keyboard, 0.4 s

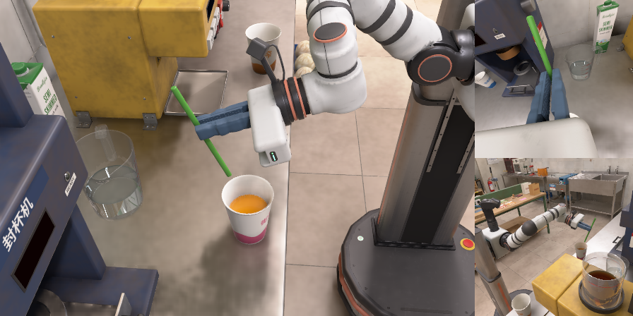R -73 459 525, -96 26 -6, -7 0 100, 8. Camera 727, -4 71 70, 100 5 0

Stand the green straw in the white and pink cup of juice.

> f20 s1
